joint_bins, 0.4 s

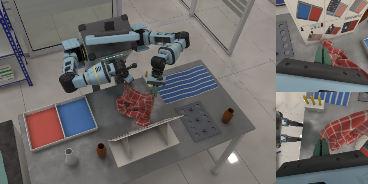R joints 137 21 -79 99 117 -86 -28, 425 14 1059, -12 32 -94, 93 36 0, 3. L joints 146 41 -97 106 89 -66 39, 582 125 1058, 51 -29 -81, -49 -87 0, 3. Torso joints 349. Base. Camera 1432 -422 2361, -55 28 -79, 41 91 4

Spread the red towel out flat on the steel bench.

154 118 142 93 149 99 119 14 149 117 142 96 155 105 111 13 128 128 128 128
